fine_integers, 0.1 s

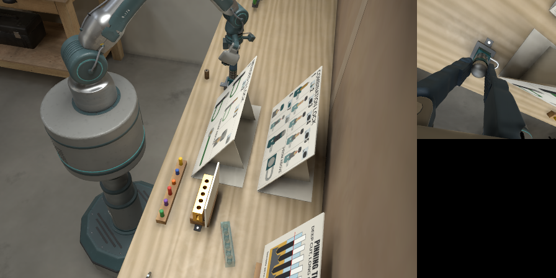R 600 -99 127, 0 0 -100, -63 -78 0, 28. Base. Camera -266 -1049 1200, 39 51 -77, 78 -62 -1
60038,-9936,12712,29606,-10463,5,2840,0,0,0

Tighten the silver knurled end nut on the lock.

59885,-9854,12774,28965,-12124,-15,1665,-3,-24,0
